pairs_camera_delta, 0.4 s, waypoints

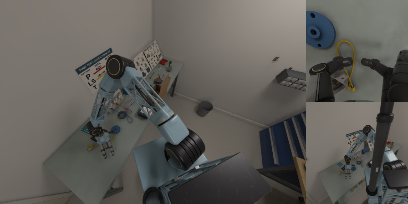R -400 358 920, 3 65 76, 34 71 -62, 21, tips 0 -23 158, 30 121 160, 0 21 160, -30 124 158. Base. Camera 986, 0 -60 -80

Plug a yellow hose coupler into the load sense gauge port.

position x=+4 y=+0 z=+16 rotation rx=+6.0 ry=+9.3 rz=-13.9 grip=-2 thumb thumb_x=+0 thumb_y=+1 thumb_z=+0 index index_x=+0 index_y=+4 index_z=-4 middle middle_x=+0 middle_y=-1 middle_z=+0 ring ring_x=+0 ring_y=+1 ring_z=-1 | base forward=+0 left=+0 turn_left=+0.0
